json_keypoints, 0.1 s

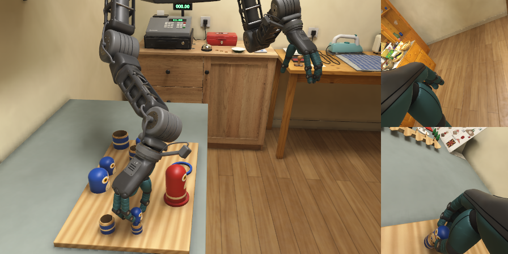R 582 -469 882, -1 1 -100, 22 -97 -1, 21, tips 15 27 124, 24 62 125, 6 63 125, -10 43 56. L 490 146 1104, 0 0 -100, -100 0 0, 96, tips 15 12 123, 21 -106 124, 4 -106 125, -13 -107 122. Base. Camera 1116 -647 1405, -75 47 -47, 52 85 1
{"right": {"points": [582.4, -469.4, 1001.9, 577.1, -448.8, 882.1, 586.2, -488.3, 881.7], "thumb": [14.7, 27.3, 124.2], "index": [24.2, 62.3, 124.8], "middle": [6.1, 63.4, 124.8], "ring": [-10.3, 43.1, 55.6]}, "left": {"points": [489.9, 146.0, 1223.9, 431.9, 146.0, 1103.9, 547.9, 146.0, 1103.9], "thumb": [15.0, 12.0, 123.1], "index": [21.1, -105.6, 124.2], "middle": [4.0, -106.2, 125.3], "ring": [-12.6, -106.9, 121.5]}, "base": [0.0, 0.0, 0.000]}

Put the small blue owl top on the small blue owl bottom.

{"right": {"points": [583.0, -470.6, 996.9, 579.4, -457.3, 877.0, 585.1, -482.3, 876.8], "thumb": [15.7, 35.9, 122.1], "index": [23.4, 57.7, 123.3], "middle": [6.0, 59.5, 123.2], "ring": [-10.2, 42.2, 56.0]}, "left": {"points": [489.8, 145.9, 1223.9, 431.8, 145.9, 1103.9, 547.8, 145.9, 1103.9]}, "base": [0.1, 0.0, 0.000]}
